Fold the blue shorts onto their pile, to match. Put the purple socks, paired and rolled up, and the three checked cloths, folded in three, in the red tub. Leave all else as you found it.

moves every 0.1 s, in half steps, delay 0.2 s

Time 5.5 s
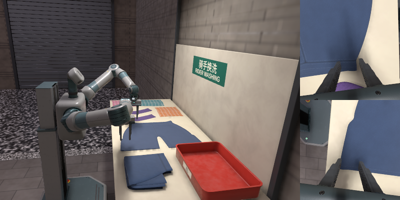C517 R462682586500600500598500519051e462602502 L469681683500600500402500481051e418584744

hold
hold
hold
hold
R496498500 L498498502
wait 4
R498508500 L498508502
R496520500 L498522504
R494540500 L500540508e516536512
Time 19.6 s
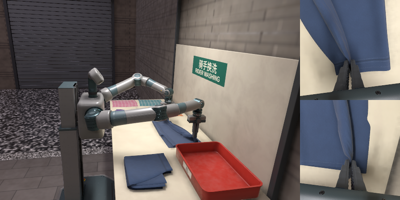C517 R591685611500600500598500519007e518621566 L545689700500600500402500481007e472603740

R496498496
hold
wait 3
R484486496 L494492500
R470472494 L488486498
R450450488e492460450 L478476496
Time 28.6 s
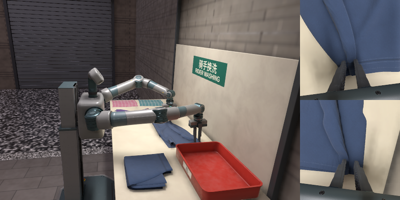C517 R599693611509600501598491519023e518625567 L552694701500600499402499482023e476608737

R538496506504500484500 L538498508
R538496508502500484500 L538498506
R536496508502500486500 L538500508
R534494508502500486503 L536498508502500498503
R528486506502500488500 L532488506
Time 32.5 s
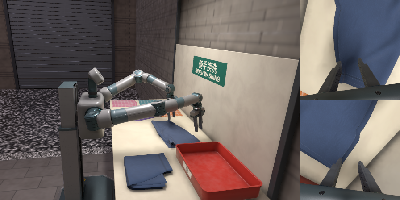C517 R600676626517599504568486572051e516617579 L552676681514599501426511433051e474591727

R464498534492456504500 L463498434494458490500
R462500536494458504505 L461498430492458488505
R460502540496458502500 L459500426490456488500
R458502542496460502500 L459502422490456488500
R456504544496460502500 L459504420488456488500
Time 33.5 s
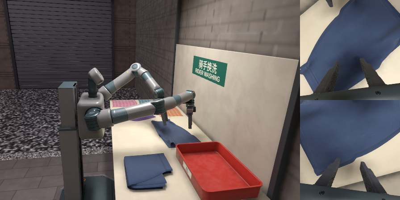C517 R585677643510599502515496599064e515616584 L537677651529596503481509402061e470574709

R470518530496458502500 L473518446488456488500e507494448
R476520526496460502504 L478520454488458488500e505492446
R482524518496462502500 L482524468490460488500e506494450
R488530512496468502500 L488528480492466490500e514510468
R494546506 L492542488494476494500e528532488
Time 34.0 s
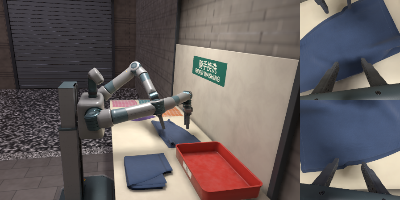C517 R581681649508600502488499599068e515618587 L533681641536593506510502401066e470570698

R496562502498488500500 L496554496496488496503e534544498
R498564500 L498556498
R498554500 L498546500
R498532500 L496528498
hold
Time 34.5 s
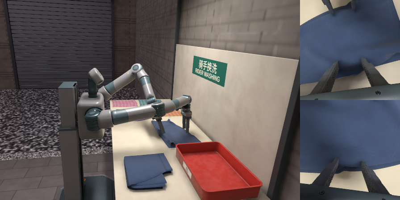C517 R581692650507600501481500598068e516624588 L532691640537593506518500402069e475576695

L498504500
R498500498
L500500500500500500497
L498498500500500500496
L498498500
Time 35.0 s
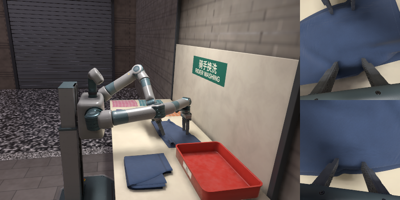C517 R581694649507600501481500598068e516626587 L532692640537593506518500402065e476577695

L498498500500500500503
hold
hold
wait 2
R498498500
hold
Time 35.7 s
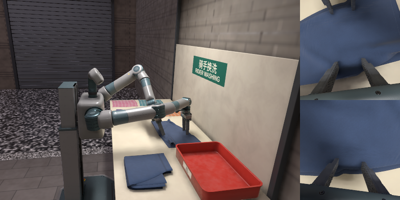C517 R581694649507600501481500598068e516626587 L532692640537593506518500402068e476577695

hold
R498498500
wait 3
R498500500 L498500500
R498504500 L500504500
R498506500 L500508502
R498510500 L502510502
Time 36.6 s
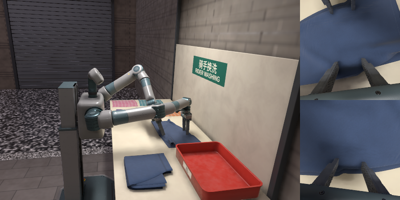C517 R581694650507600501481500598068e516626588 L532693640537593506518500402068e476577695

R498510500 L502510502
R498510500 L504510500
R498510500 L504510500
R498510500 L504510500
R498510498 L502510500
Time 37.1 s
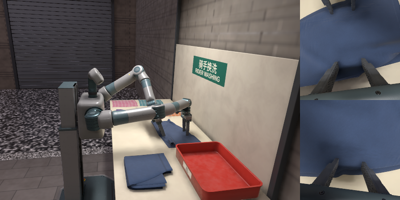C517 R581696650507600501481500598068e516627588 L533695640537593506518500402068e477579695

R498508498 L502510500
L504510502
L504512502
L504512502
R498508500 L502510500
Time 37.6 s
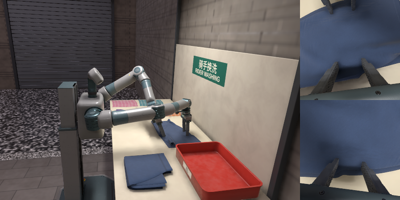C517 R581696650508600501481500598068e516627588 L534696640537593507518500402068e478580695

R498508500500500500494 L502508500500500500494
hold
hold
hold
R498508498500500500494 L500510500500500500494
hold
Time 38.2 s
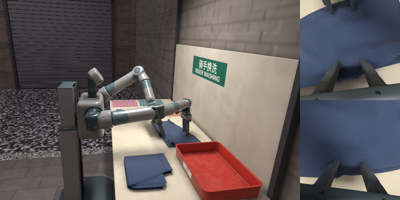C517 R581696650508600502481500598057e516628588 L534696640537593507518500402057e478580694

L500508500
hold
R498508500500500502494 L500508500500500500494
hold
hold
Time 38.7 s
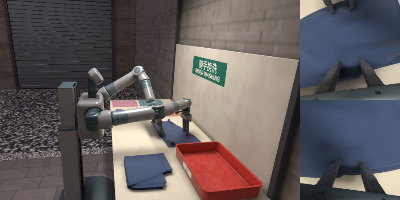C517 R581696650508600502481500598051e516628588 L534696640537592507518500402051e478580694

L500510502
R498506500500500500493 L500510500500500500493
hold
R498508500 L498510500
hold
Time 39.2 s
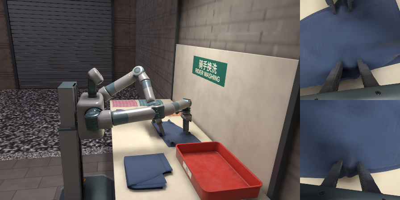C517 R581696650507600502481500598045e516628589 L534696640538592507518500402045e478580694

R498508498500500500494 L498510500498500502494
hold
hold
hold
R498506500500500500494 L498510500500500500494
hold
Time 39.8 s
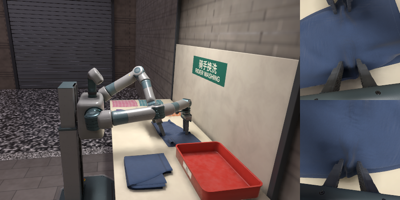C517 R581696650507600502481500598034e516628589 L534696640537592507518500402035e478580695

R498508500
hold
R498508500500500500494 L498510500500500502493
hold
hold
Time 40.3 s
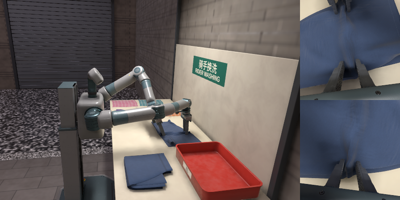C517 R581696650507600502481500598029e516628589 L534696641538592507518500402029e478580694

hold
R498508498500500500493 L498510500500500500493
hold
hold
hold
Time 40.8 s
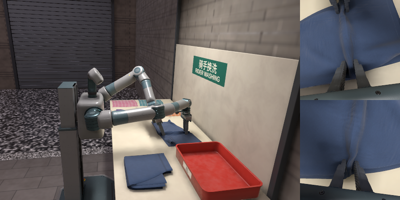C517 R581696650507600502481500598024e516628588 L534696641538592507518500402023e478580694

R498508500500500500493 L500510500500500502493
hold
hold
hold
R498508498500500500493 L498510500498500500492
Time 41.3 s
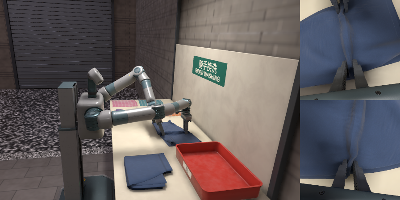C517 R581696650507600502481500598018e516628588 L534696640537592507518500402018e478580694

hold
L498510502
hold
R500508500500502500495 L498510502500500502493
hold
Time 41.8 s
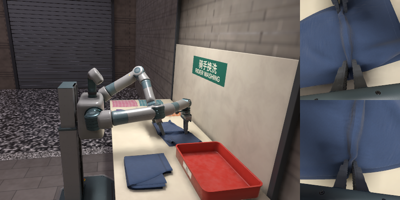C517 R581696650508600502481500598011e516627588 L534696640538592506518499402013e478580695

hold
L498512502
R498508500500500500495 L498512502500500500494
hold
R498508498500500500495 L498510502
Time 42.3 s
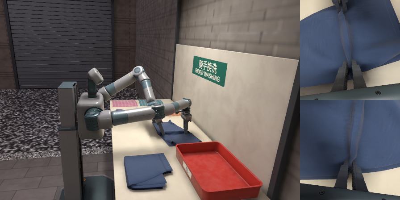C517 R581696650507600502481500598009e516628588 L534696640538592506518499402012e478580695

R500508498500500500495
L498512502
hold
hold
L498510502
hold
L498512502
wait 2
R498506500 L498508502
R498496500e500494506 L498498502e508498498
R500480500e500478506 L498482502e508482498
R500460500e500462506 L498462502e506464498
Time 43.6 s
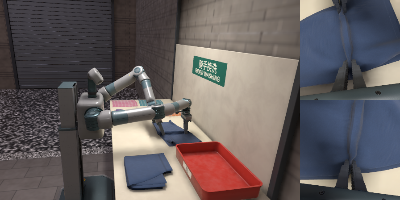C517 R581696650507600502481500598008e516627588 L534695640538592506518499402012e478580695

R498438498e498448508 L498440500e502450500
R496430498e498444508 L496430500e500444502
R496432498e498444508 L496432500e502446502
R496436500e498446510 L498436500e504448502
R498440500e498448510 L498442500e506450500
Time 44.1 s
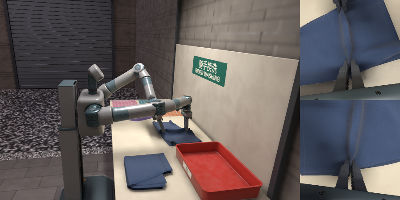C517 R581687650507600502481500598008e516617588 L534687641538592506518499402008e478570695

R496442500e498448510 L498442500e506450500
R496440500e498448510 L498442500e504448500
R496440498e498450510 L498442500e504450500
R498442498e498452510 L498444500e504452500
R498444498e498454510 L498444500e504452500
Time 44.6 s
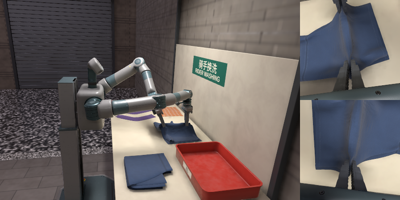C517 R581674650507600502481500598008e516605588 L534674641537593506518499402008e478558695

R496450500e498456510 L498448500e506454498
R496458500e500460510 L498458500e510460496
L498472500
hold
hold
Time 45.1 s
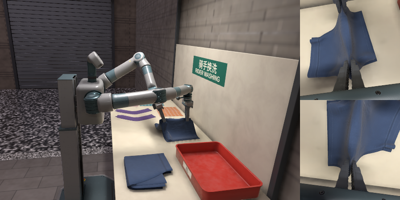C517 R581666650507600502481500598008e516596588 L534666641537593506518499402008e478548695

L498496500
hold
hold
R496492498 L496494500
R496484498e498494512 L498486500e504494500
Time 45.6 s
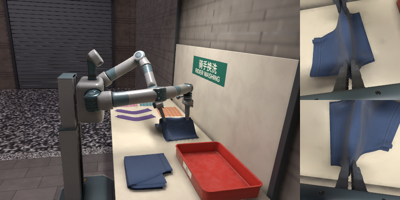C517 R582665650507600502481500598008e516596588 L534665641537593506518499402008e478548695

R496472500e498480512 L498472500e506482500
R496456500e498464512 L498456500e506464498
R496440500e498450512 L496442498e504452500
R496428500e496442512 L496428498e500444502
R498428498e496442512 L496428500e500444504
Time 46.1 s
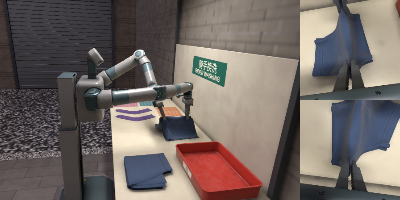C517 R581661650507600502481500598008e516590588 L535661641537593506518499402008e478542695

R496434498e498446512 L498432500e502448504
R496440498e498450512 L498440500e504450502
R496444500e498452512 L498444500e506452500
R498440500e498450512 L498442500e506450500
R496438500e498446512 L496438500e504448500
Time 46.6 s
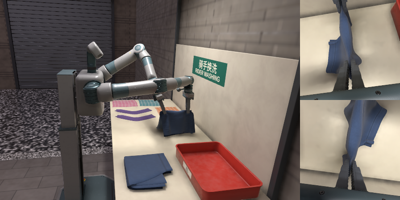C517 R581648650507600501481500598008e516578588 L534648641537593506518499402008e478531695

R496438500e498448512 L496438500e504448500
R496438498e498448512 L496440500e504450500
R496442498e498452512 L498442500e506452500
R496442498e498450512 L498442500e506452500
R496446500e498452512 L498446500e506452500
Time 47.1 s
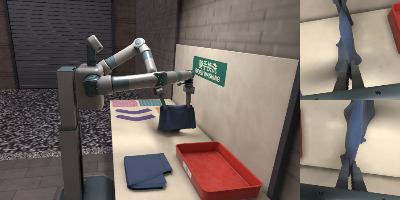C517 R581637650507600502481500598008e516567588 L534636641537593506518499402008e478519695

R496454500e498456512 L496454500e510458496
R496468500 L496468500e510472496
R496482498
hold
hold
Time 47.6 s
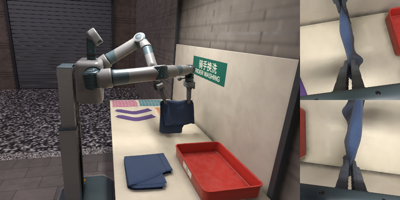C517 R581628650507600502481500598008e516558588 L534628641537593506518499402008e479511694

hold
hold
hold
R496492496500506500500 L496494506502506502500e504512518
R498490490500512502500 L494492514502512502500e504520540
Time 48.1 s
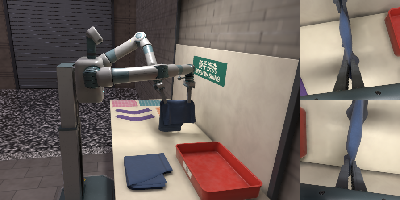C517 R582628650507600502481500598008e516558587 L534627641537593506518499402008e479510694

R498488484500522504500 L494488524500522504500e505528570
R496486480500530504500 L494486534500530504500e499526582
R494482476500536504500 L494484540500534506500
R492482474500538504500 L494484540500536506500
R490480474500538506500 L496482538500538506500
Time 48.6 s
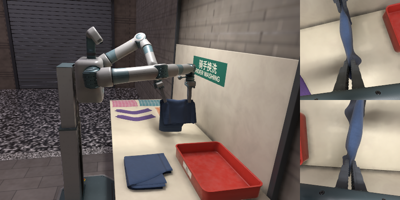C517 R582626647505600501493499600008e516557586 L534626644536593502506500400008e478513706

R490482474500538506500 L498482538502538506500
R490480474500540506500 L498482538502538506500
R490482476500540506500 L500482538502538506500
R488480476500540506500 L500482536500538506500
R486480478502538506500 L502482536502538506500
